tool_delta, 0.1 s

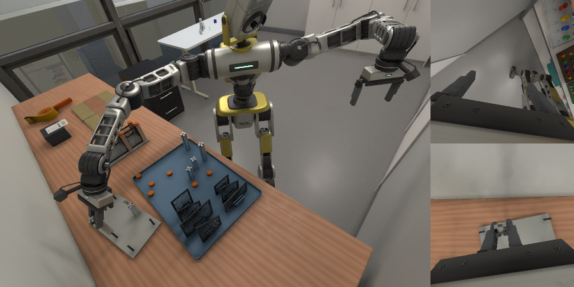R -462 585 286, -26 86 -43, -85 0 52, 20. L 501 482 634, 0 100 0, -100 0 -2, 110. Base. Camera 1551, -9 70 71, 99 13 0

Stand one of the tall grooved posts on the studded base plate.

R498501503500500500481 L500500500 B500500500
